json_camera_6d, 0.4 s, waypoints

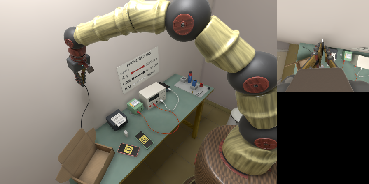R -309 -58 768, -23 55 80, 60 -57 56, 8. Base. Camera 844, -14 -77 -63
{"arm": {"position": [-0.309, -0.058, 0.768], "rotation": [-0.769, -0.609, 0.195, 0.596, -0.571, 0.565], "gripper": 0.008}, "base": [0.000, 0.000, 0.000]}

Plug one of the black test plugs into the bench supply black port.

{"arm": {"position": [-0.315, -0.073, 0.755], "rotation": [-0.778, -0.600, 0.186, 0.582, -0.577, 0.573], "gripper": 0.000}, "base": [0.000, 0.000, 0.000]}
